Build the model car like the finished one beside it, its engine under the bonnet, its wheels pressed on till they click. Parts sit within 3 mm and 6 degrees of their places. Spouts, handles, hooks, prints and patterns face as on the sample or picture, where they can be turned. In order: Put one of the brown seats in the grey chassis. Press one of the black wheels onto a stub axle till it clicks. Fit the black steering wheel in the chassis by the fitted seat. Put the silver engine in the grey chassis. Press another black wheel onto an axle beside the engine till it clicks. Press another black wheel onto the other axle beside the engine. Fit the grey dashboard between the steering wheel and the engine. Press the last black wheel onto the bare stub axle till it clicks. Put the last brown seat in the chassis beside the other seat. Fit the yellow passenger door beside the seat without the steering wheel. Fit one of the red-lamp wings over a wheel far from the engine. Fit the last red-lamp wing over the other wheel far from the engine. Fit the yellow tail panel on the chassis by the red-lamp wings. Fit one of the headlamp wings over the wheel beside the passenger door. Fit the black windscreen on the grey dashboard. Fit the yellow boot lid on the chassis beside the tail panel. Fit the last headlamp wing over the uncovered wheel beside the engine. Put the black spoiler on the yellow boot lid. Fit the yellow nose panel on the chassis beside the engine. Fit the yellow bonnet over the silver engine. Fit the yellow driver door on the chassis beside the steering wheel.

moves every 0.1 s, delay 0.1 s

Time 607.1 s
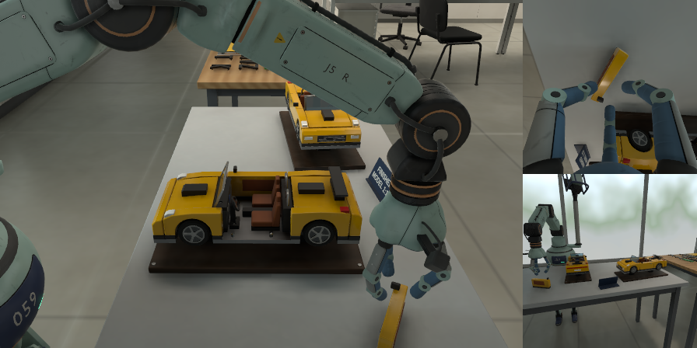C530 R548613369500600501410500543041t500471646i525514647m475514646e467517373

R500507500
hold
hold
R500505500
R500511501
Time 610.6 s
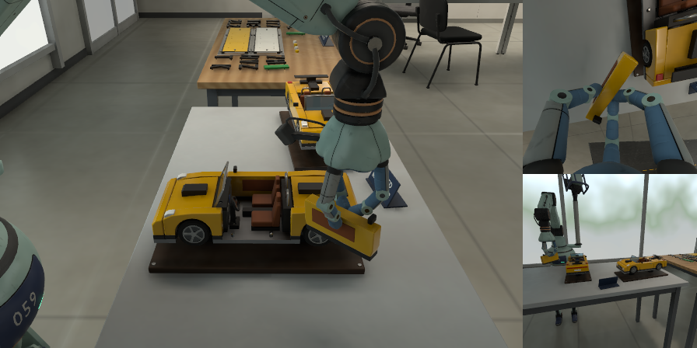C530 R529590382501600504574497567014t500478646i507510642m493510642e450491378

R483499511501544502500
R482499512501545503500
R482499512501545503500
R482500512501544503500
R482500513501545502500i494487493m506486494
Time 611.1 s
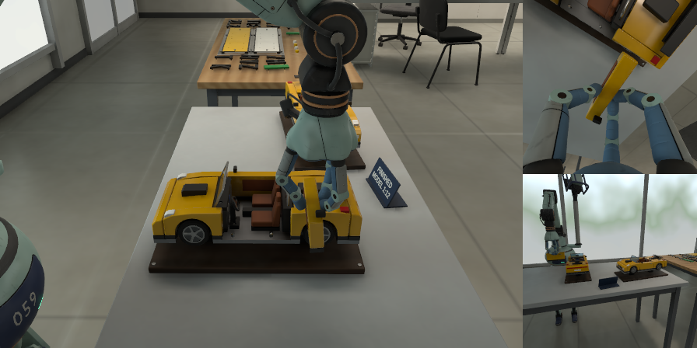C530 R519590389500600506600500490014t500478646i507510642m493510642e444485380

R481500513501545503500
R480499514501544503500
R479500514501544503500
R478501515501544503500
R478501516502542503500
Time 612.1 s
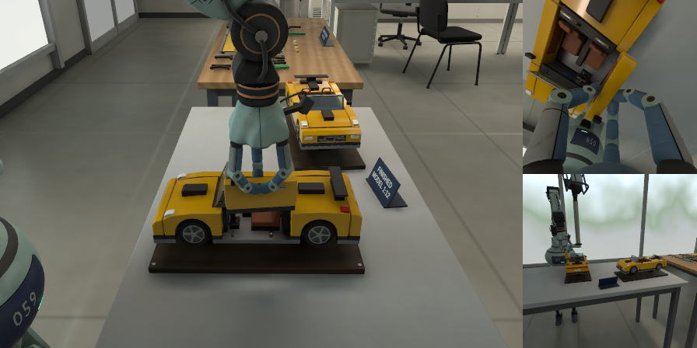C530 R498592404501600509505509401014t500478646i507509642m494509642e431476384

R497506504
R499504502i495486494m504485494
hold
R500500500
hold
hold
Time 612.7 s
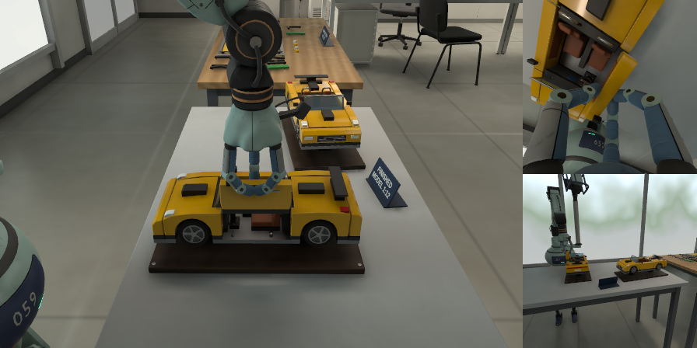C530 R497594406501600509500509400014t500478647i507509642m493509642e431476385

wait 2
R500501501501501500500
R500502502502501500500
R500502502
R500502501501500499500
R500508501
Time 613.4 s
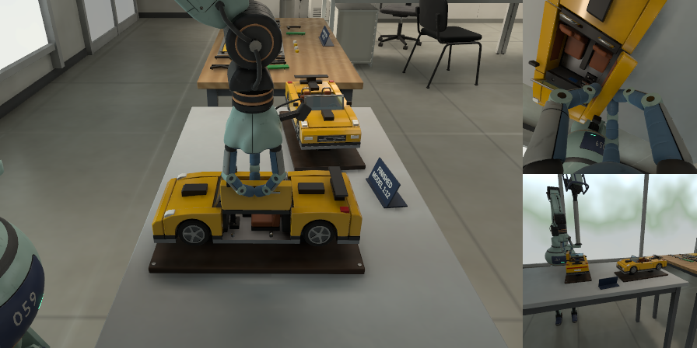C530 R497594406501599510499510401014t500478647i507509642m493509642e432476385

R500513500i496486494m503485494
R500516500
R500515500
R500514500
R500512500
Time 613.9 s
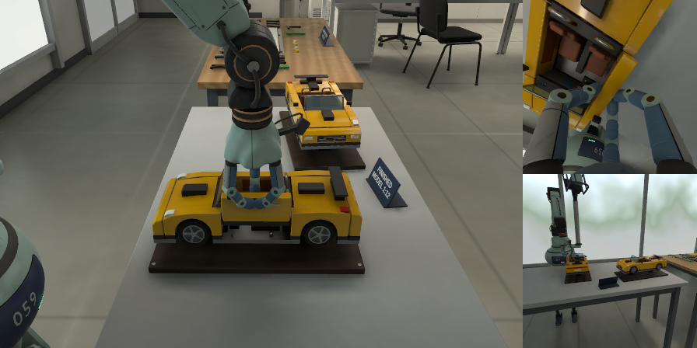C530 R497601406501599511499511401014t500478647i507509642m493509642e435478386

R499511500
R500509501
R500507501m502485495
R500506500
R500507500
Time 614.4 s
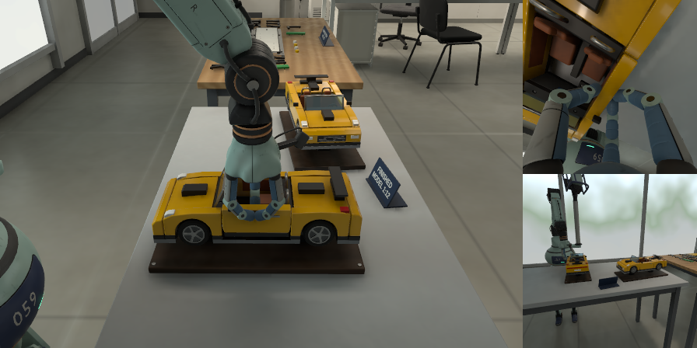C530 R497607407501599511499511401014t500478647i507509642m493509642e438481387

R500509500i491490493m509490493
hold
R500505500
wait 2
R500502500t500518492i492491494m509491494
R500500500500500500500t500513494i497494497m503494497
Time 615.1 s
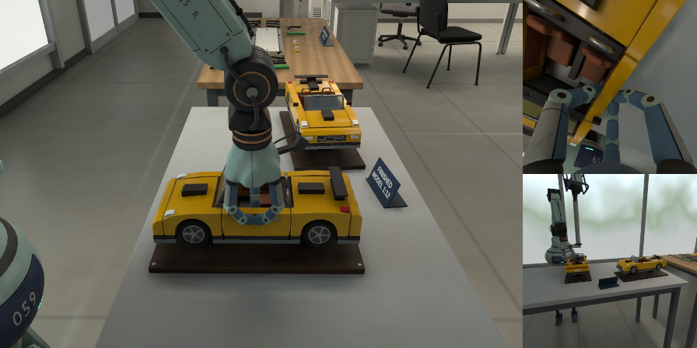C530 R497609407502599511499511401014t500478646i507510642m494510642e440482387

Rt500504498i507500502m493500502
Rt500497500i514504504m486505504
Rt500496501i515505505m484505505
Rt500496500i515504504m484504504
Ri508501502m492500502
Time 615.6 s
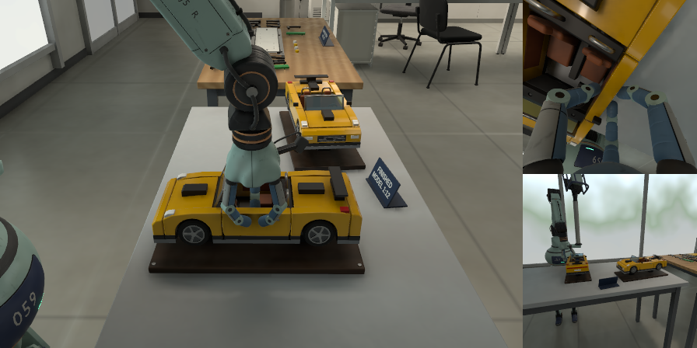C530 R497609407502599511499511401028t500475646i517513645m484513645e439482387

R500499500t500499500i502499500m498499500
R500493501t500501500
R500486502
R500478502
R499472500t500494500i505503500m495503500
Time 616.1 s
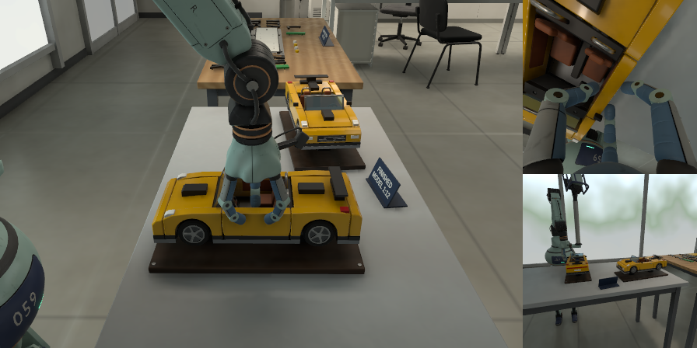C530 R497606407502599511499511401037t500474646i523513647m477513647e438480387

R494468498t500488500i510506500m490506500
R487466496
R478462494
R472459492
R471461491
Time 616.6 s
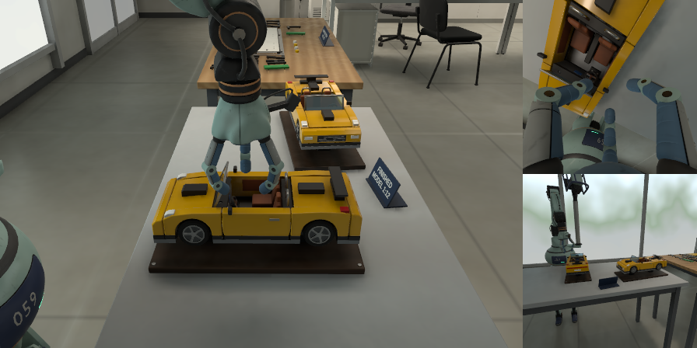C530 R491588406502599511499511401058t500463647i532519647m468519647e424471384

R474467492
R480476494
R485484495
R491494497
R496502499
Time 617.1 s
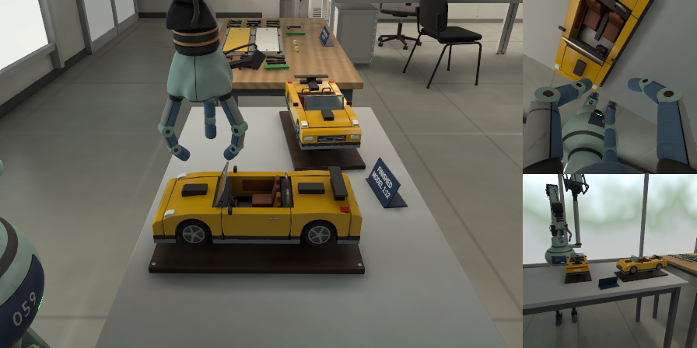C530 R479572402502599511499511401060t500462646i533519647m467519647e405464379

hold
R500502500
hold
hold
hold
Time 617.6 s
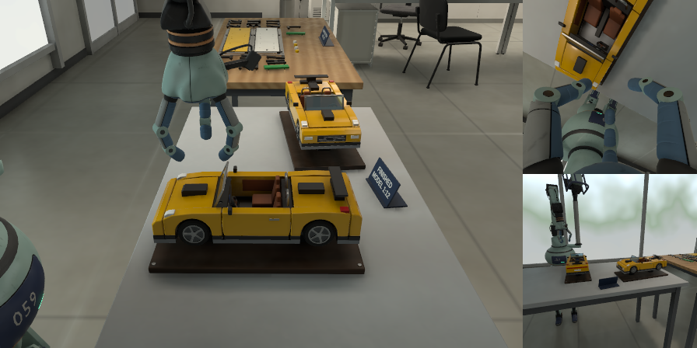C530 R478573402502599511499511401060t500462646i533519647m467519647e405464379

hold
hold
hold
hold
hold
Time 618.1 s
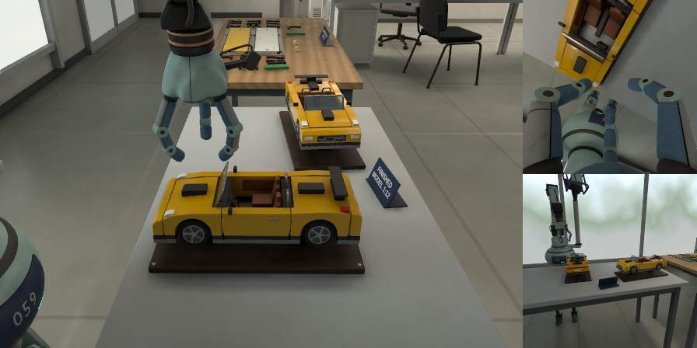C530 R478573402502599511499511401060t500462646i533519647m467519647e405464379

done
